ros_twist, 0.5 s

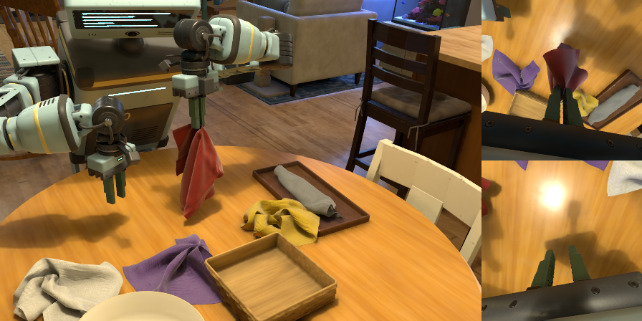R 474 -166 95, 1 0 -100, 50 -87 0, 24. L 489 44 255, 14 -1 -99, -33 94 -5, 6. Base. Camera 1449 -425 717, -75 47 -47, 51 86 5

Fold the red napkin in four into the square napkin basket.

right_twist: {linear: {x: 0.000, y: 0.000, z: 0.000}, angular: {x: 0.00, y: 0.00, z: 0.00}}
right_gripper: {position: 0.024}
left_twist: {linear: {x: 0.000, y: 0.000, z: 0.000}, angular: {x: 0.00, y: 0.00, z: 0.00}}
left_gripper: {position: 0.005}
cmd_vel: {linear: {x: 0.000, y: 0.087}, angular: {z: 0.000}}
